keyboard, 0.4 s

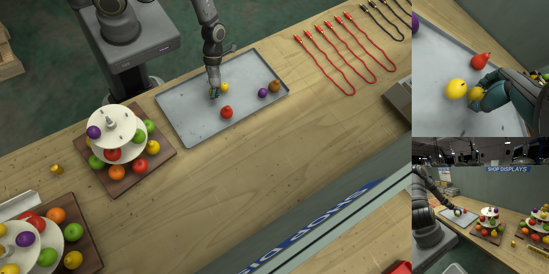R 84 879 553, 0 100 0, 5 0 -100, 30, tips 13 18 105, 18 61 106, 3 60 106. Base. Camera 909, 6 92 38, 100 -6 0

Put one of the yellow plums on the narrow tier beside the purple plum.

> a3 r34 s1 e1 x16 thumb 1 7 -3 index -1 -1 -1 middle 0 3 -1
